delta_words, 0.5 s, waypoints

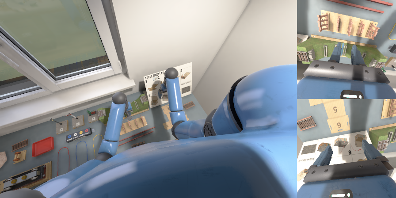R 132 726 447, 0 100 0, -93 0 -36, 94. L -157 761 301, -1 100 0, -93 -1 -36, 33. Base. Camera 919, 0 87 49, 100 0 0

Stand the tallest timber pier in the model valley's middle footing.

R right 0 L right 106 down 32 near 6 tipaway 0 close 9
